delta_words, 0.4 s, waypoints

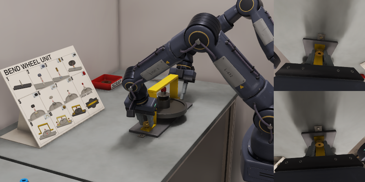R 175 626 1728, -21 88 -42, 90 1 -44, 29. L 33 626 1449, 21 89 41, -90 1 44, 29. Base. Camera 1527, 0 33 94, 100 1 0

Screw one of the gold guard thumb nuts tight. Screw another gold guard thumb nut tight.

R right 1 down 1 near 3 cw 54 close 9 L left 1 down 1 away 4 cw 54 close 9 B500500500
